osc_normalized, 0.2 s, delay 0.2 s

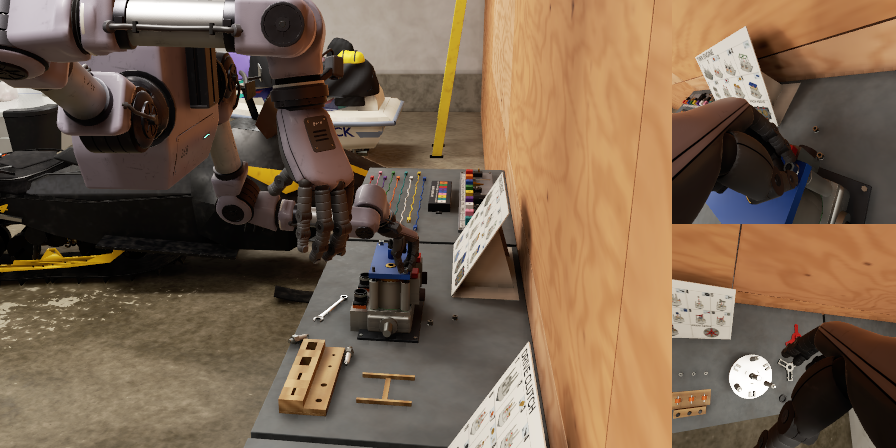R 376 -456 1452, -40 23 -89, 71 -54 -46, 96, tips 15 -12 123, 26 105 124, 5 106 125, -16 106 122, -40 102 103. L 431 497 990, 0 0 -100, -65 -76 0, 4, tips 14 -37 124, 21 -59 125, 5 -53 125, -11 -40 63, -27 -38 57. Base. Camera 559 -1317 1753, -16 93 -33, 99 16 -2

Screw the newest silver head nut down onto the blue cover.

[0.000, 0.000, 0.000, 0.000, 0.000, 0.000, -1.00, 0.000, 0.000, 0.000, 0.000, 0.000, 0.000, 0.000, 0.000, 0.000, 0.000, 0.000, 0.000, 0.000, 0.000, 0.000, -0.005, -0.001, -0.007, 0.002, 0.007, -0.563, 1.00, 0.000, 0.000, 0.000, 0.000, 0.000, 0.000, 0.000, 0.000, 0.000, 0.000, -0.006, -0.016, 0.000, 0.000, -0.010, 0.000, 0.000, 0.000]
